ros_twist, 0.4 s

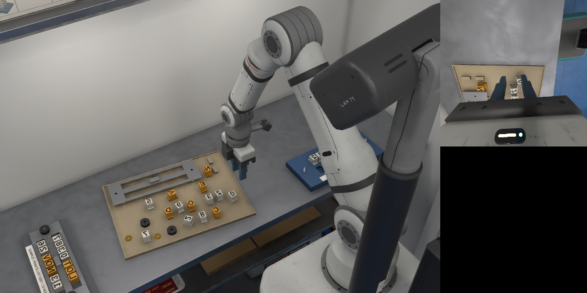R 523 27 93, 0 -1 -100, -100 3 0, 32. Base. Camera -361 558 1159, 64 -34 -68, -50 -86 -4

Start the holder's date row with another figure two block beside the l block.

twist: {linear: {x: 0.016, y: 0.145, z: -0.070}, angular: {x: 0.00, y: 0.01, z: -0.02}}
gripper: {position: 0.032}
cmd_vel: {linear: {x: 0.000, y: 0.000}, angular: {z: 0.000}}
